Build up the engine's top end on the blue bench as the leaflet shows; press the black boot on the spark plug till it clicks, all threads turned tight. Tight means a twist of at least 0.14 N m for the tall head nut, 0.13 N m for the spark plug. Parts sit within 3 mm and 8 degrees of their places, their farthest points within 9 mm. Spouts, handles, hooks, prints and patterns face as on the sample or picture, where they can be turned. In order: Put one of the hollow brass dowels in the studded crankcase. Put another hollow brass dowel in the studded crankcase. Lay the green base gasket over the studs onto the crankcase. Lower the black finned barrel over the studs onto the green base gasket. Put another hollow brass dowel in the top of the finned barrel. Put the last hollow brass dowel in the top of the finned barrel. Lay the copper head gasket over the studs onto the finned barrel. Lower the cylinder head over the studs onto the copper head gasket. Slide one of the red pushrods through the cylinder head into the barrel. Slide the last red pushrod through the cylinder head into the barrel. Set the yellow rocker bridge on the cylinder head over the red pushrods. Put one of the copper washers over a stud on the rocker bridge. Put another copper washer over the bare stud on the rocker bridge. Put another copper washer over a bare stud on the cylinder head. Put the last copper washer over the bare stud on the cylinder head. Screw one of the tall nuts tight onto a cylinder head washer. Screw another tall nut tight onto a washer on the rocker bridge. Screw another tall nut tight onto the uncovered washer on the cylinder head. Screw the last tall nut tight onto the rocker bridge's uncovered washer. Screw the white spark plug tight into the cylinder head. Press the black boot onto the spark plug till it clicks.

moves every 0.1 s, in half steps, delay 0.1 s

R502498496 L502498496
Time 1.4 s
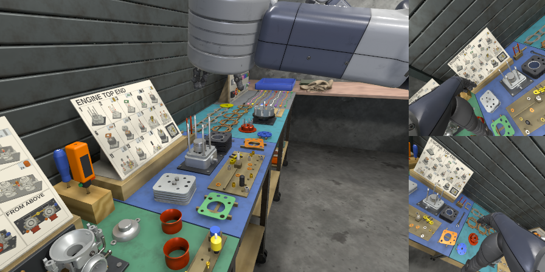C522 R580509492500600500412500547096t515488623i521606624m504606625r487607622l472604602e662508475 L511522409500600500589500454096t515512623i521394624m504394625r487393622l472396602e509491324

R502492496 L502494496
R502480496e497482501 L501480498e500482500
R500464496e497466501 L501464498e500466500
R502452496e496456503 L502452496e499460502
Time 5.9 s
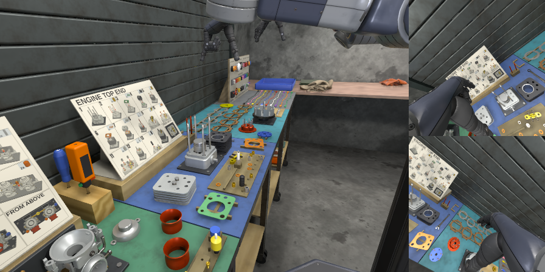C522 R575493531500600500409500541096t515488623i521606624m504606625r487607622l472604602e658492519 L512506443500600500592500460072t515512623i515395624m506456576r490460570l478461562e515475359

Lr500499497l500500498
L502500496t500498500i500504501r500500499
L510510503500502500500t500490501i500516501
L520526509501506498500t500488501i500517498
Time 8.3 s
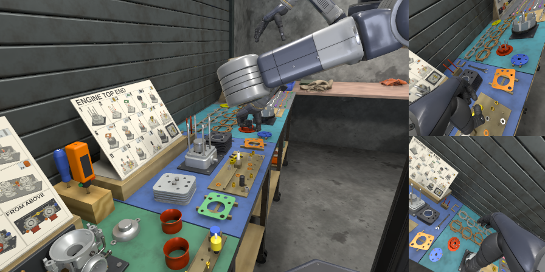C522 R575493531500600499409500541096t515488623i521606624m504606625r487607622l472604602e658492519 L546581466512599507554499416006t518468605i518439606m506456573r490460566l478461559e522516369

L499568497504512497500e512528494
L501564498504512497500e512526497
L502552496503508499500e511520501
L502538496502504501500
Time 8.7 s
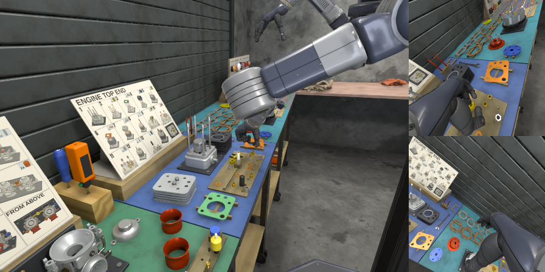C522 R575493531500600499409500541096t515488623i521606624m504606625r487607622l472604602e658492519 L546597466515599507546499411009t517470606i518436607m506456574r490460567l478461560e524522368

L501520498
L501506498
hold
hold
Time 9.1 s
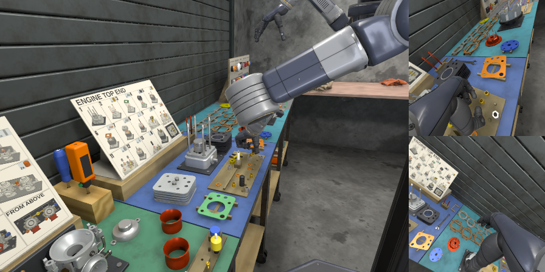C522 R575493531500600499409500541096t515488623i521606624m504606625r487607622l472604602e658492519 L546603466515599507544500410009t517470606i518436607m506456574r490460567l478461560e526525368

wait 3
L502496496
hold
hold
L501506507501502498500
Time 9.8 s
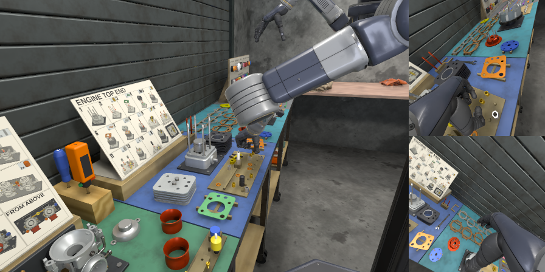C522 R575493531500600499409500541096t515488623i521606624m504606625r487607622l472604602e658492519 L546602466515599508544500410009t517470606i518436607m506456574r490460567l478461560e526525368

L503516517
L502520514
L502522505
L501520498
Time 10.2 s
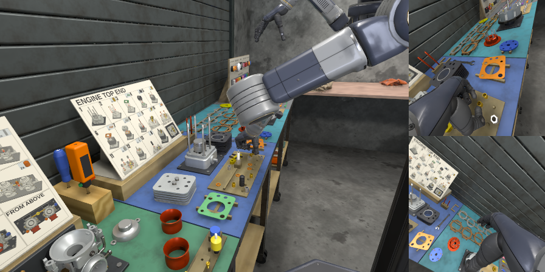C522 R575493531500600499409500541096t515488623i521606624m504606625r487607622l472604602e658492519 L546605469516598508543500410009t517470606i518436607m506456574r490460567l478461560e527526371

L502516496
L502510496
hold
hold
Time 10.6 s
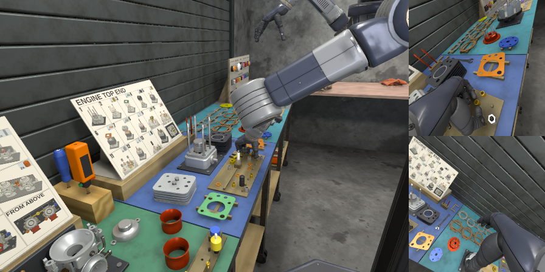C522 R575493531500600499409500541096t515488623i521606624m504606625r487607622l472604602e658492519 L546609469516598508543500410009t517470606i518436607m506456574r490460567l478461560e529528371

L501498498
Lt500496500i500504500
Lt500495500
L500500500i500504500
Li500505500
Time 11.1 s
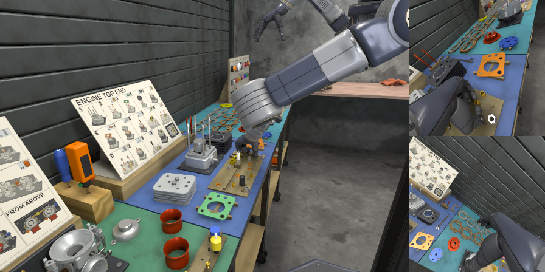C522 R575493531500600499409500541096t515488623i521606624m504606625r487607622l472604602e658492519 L546609469516598508544500410004t517467606i518439607m506456574r490460567l478461560e529528371

L501498498
Lt500499500i501505500
Lt500500499i500501499m500500499r500500499
Lt501497497i501503497m500500497r500500497l501499498
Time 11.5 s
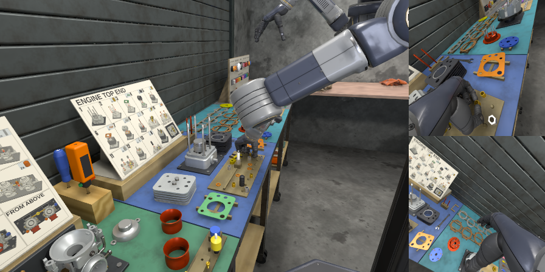C522 R575493531500600499409500541096t515488623i521606624m504606625r487607622l472604602e658492519 L546609469516598508543500410002t517466607i518442608m506456574r490460567l478461560e529528372

Lt501494496i501505496l501499497
Lm500500497r500500497
Lt501493498i501507498m500500497r500500497l501500497
Lm500500497r500500497
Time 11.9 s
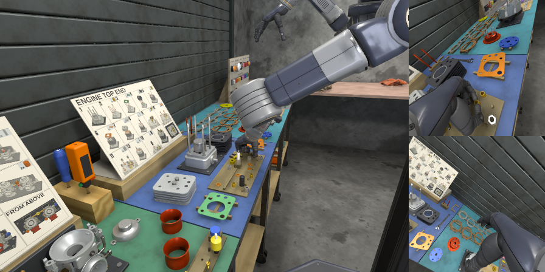C522 R575493531500600499409500541096t515488623i521606624m504606625r487607622l472604602e658492519 L546609469516598508544500410001t518465605i519442607m506456571r490460563l479460557e529528372

Li501507497m500500497r500500497l500500498
Lt500492497i501507496m500500497r500500497l500500498
L501496498
L501480498499498502500m500500497r500499497l500499498
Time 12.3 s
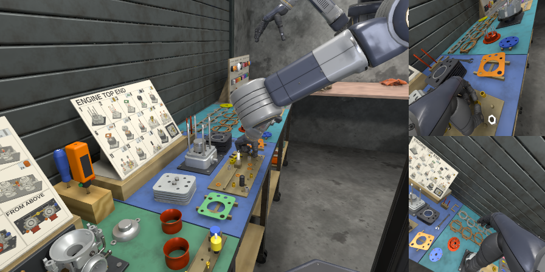C522 R575493531500600499409500541096t515488623i521606624m504606625r487607622l472604602e658492519 L546609469516598508544500410001t518465606i518443608m506456567r490460560l479460554e529528372

L501460498499496502500e487482498
L501434498502488501500t501493496m500500497l500499498e485478495
L502414496502478501500e486478493
L500402496499474502500m500499498r499499499l500499499e487476498
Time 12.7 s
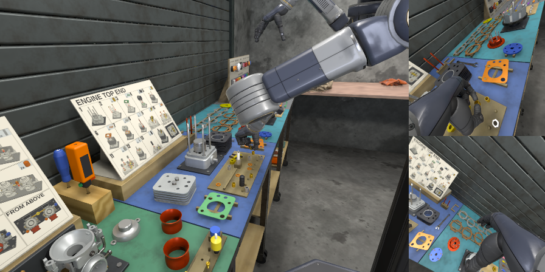C522 R575493531500600499409500541096t515488623i521606624m504606625r487607622l472604602e658492519 L546598469515599509550501413001t517465606i518443608m506456564r490459557l478459552e526525371

L500398496499474502500e488472507
L492396494501470503500e487468509
L479402488501468503500r500498499e486468507
L457416479499468502500e486470498
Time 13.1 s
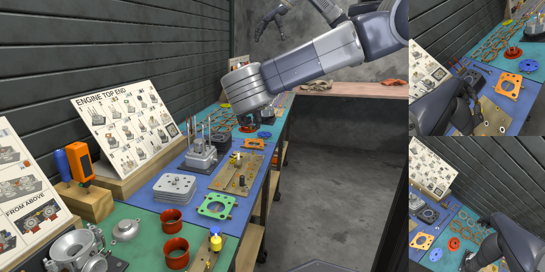C522 R575493531500600499409500541096t515488623i521606624m504606625r487607622l472604602e658492519 L544576468511599512568502427001t517465606i518443608m506455563r490458557l478459551e523519371

L434434471499466502500e484472483
L418456463499468502500e485480471
L411474460500470500500e487486463
L406480460502472501500e489490462
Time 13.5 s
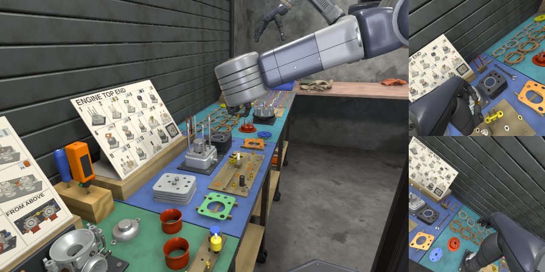C522 R575493531500600499409500541096t515488623i521606624m504606625r487607622l472604602e658492519 L529563462506599514584502446001t517465606i518443608m506455563r490457556l478458551e520513367

L406484460501472503500e491490463
L406484460500472504500
L410484461499474502500
L423490466499478502500
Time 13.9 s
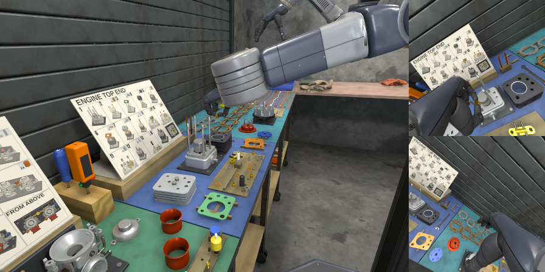C522 R575493531500600499409500541096t515488623i521606624m504606625r487607622l472604602e658492519 L507559453501599516594504465001t517465606i518443608m506455563r490457556l478458551e518511358

L440500472501482503500e498496486
L467514482501490503500e500502491
L490524493e503510499
L503518499500500500500
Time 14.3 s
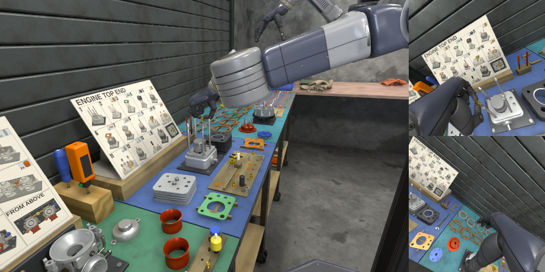C522 R575493531500600499409500541096t515488623i521606624m504606625r487607622l472604602e658492519 L496561448499599516597505476001t517465606i518443608m506455563r490457556l478458551e518511354

hold
hold
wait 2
L499500497
L496500498
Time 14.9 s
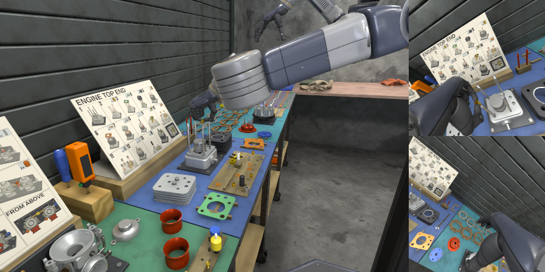C522 R575493531500600499409500541096t515488623i521606624m504606625r487607622l472604602e658492519 L496563449499599516597505475001t517465606i518443608m506455563r490457556l478458551e518512354

L499504497
L501508498
L502510496
L502508496
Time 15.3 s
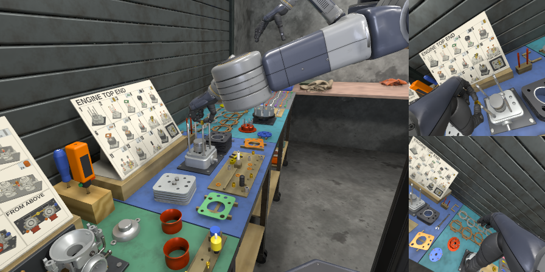C522 R575493531500600499409500541096t515488623i521606624m504606625r487607622l472604602e658492519 L496564449499599515597505475001t517465606i518443608m506455563r490457556l478458551e518512355

L500508496
L499510497
L501510498t502493498i502508496
L502510496
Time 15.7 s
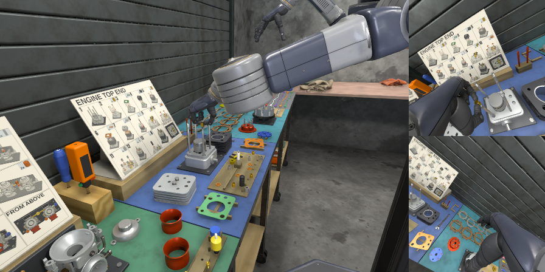C522 R575493531500600499409500541096t515488623i521606624m504606625r487607622l472604602e658492519 L496566449499599516597505475001t517465606i518443608m506455563r490457556l478458551e519514354

hold
hold
hold
L501502498507500499500
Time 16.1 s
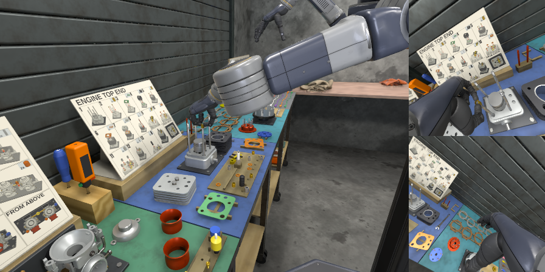C522 R575493531500600499409500541096t515488623i521606624m504606625r487607622l472604602e658492519 L496567448499599516597505475001t518465606i520443608m506455563r490457556l478458551e519514354

L501508498512500497500
L502510496518500495500
L502512496520500494500e509518471
L502510496515500496500e507512477
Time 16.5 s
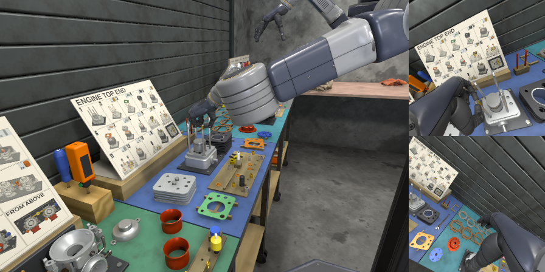C522 R575493531500600499409500541096t515488623i521606624m504606625r487607622l472604602e658492519 L496569449502597526597505476001t518465607i520443608m506455563r490457556l478458551e520518350

L501506498510500498500
L501502498505500498500
hold
hold
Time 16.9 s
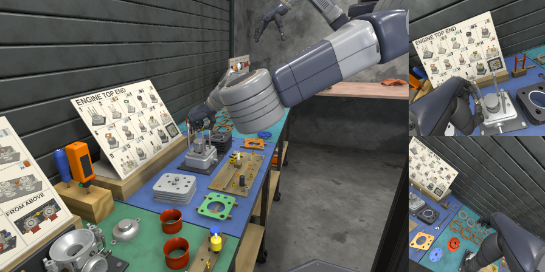C522 R575493531500600499409500541096t515488623i521606624m504606625r487607622l472604602e658492519 L496570449503595532597505476001t518465607i520443608m506455563r490457556l478458551e522520347

L501502498t502486493i502513492m500500501r500500501
L501506498t502479487i503519486
L501510498t503477485i505521484
L501510498t503476484i505522484r500500499
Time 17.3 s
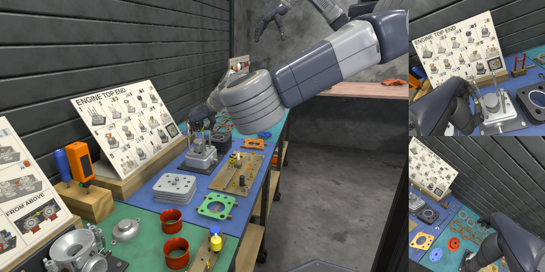C522 R575493531500600499409500541096t515488623i521606624m504606625r487607622l472604602e658492519 L496571449503595532597505476001t518465607i518443608m506455563r490457557l478458551e522520347

L501508498
L501508498m500500499
L501508498i505522483
L501508498
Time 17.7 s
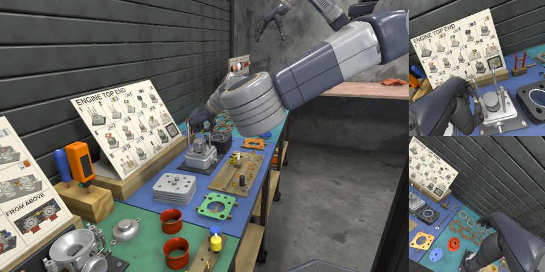C522 R575493531500600500409500541096t515488623i521606624m504606625r487607622l472604602e658492519 L496573449503595532597505476001t519465607i519443608m506455563r490457556l478458551e522521347

L501508498
L501508498
L501508498
L501508498
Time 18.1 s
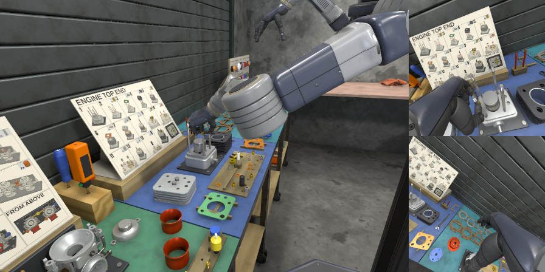C522 R575493531500600500409500541096t515488623i521606624m504606625r487607622l472604602e658492519 L496575449503595532597505476001t519465607i519443608m506455563r490457556l478459551e523522347

L501508498
L501508498
L501512498
L501518498
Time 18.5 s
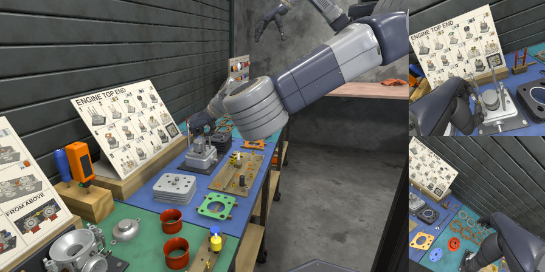C522 R575493531500600499409500541096t515488623i521606624m504606625r487607622l472604602e658492519 L496577449503595532597505476001t519465607i519443608m506455563r490457556l478459551e523523347

L501526498
L501536498e505510503
L501540498e507512503
L501540498e509514504
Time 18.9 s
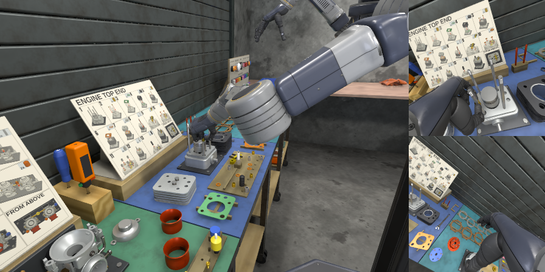C522 R575493531500600500409500541096t515488623i521606624m504606625r487607622l472604602e658492519 L496582449503595532597505476001t519465607i519443608m506455563r490457556l478459551e524525347

L501540498e509516504
L501540498e509516504
L501538498e508514506
L501534498
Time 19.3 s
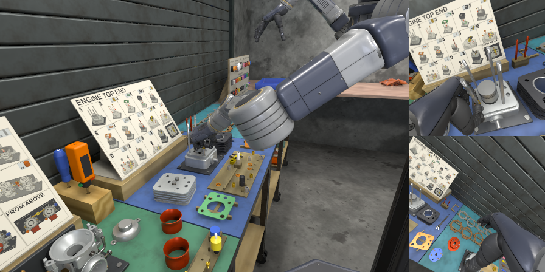C522 R575493531500600499409500541096t515488623i521606624m504606625r487607622l472604602e658492519 L496590449503595532597505476001t519465607i519443608m506455563r490457556l478459551e526528348

L501526498
L501520498
L501518498
L501520498
